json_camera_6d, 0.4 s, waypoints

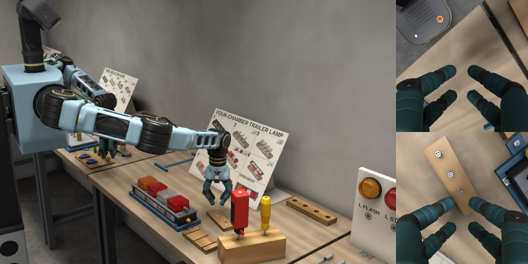R 68 232 1574, 1 94 33, -100 -1 7, 16, tips 19 -16 131, 19 16 131, -19 16 131, -19 -16 131. L -365 90 1869, 1 94 33, 6 -33 94, 13, tips 18 14 131, 19 -15 131, -19 -14 131, -19 15 131. Base. Camera 1666, -1 -94 -33
{"right": {"position": [0.068, 0.232, 1.574], "rotation": [-0.068, 0.329, -0.942, -0.998, -0.015, 0.067], "gripper": 0.016, "thumb": [0.019, -0.016, 0.131], "index": [0.019, 0.016, 0.131], "middle": [-0.019, 0.016, 0.131], "ring": [-0.019, -0.016, 0.131]}, "left": {"position": [-0.365, 0.090, 1.869], "rotation": [-0.998, -0.013, 0.056, 0.057, -0.328, 0.943], "gripper": 0.013, "thumb": [0.018, 0.014, 0.131], "index": [0.019, -0.015, 0.131], "middle": [-0.019, -0.014, 0.131], "ring": [-0.019, 0.015, 0.131]}, "base": [0.000, 0.000, 0.000]}

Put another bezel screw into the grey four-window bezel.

{"right": {"position": [0.069, 0.271, 1.586], "rotation": [-0.068, 0.328, -0.942, -0.998, -0.019, 0.065], "gripper": 0.016, "thumb": [0.019, -0.016, 0.131], "index": [0.019, 0.016, 0.131], "middle": [-0.019, 0.016, 0.131], "ring": [-0.019, -0.016, 0.131]}, "left": {"position": [-0.365, 0.090, 1.869], "rotation": [-0.998, -0.015, 0.055, 0.057, -0.328, 0.943], "gripper": 0.013, "thumb": [0.018, 0.015, 0.131], "index": [0.019, -0.015, 0.131], "middle": [-0.019, -0.014, 0.131], "ring": [-0.019, 0.014, 0.131]}, "base": [0.000, 0.000, 0.000]}
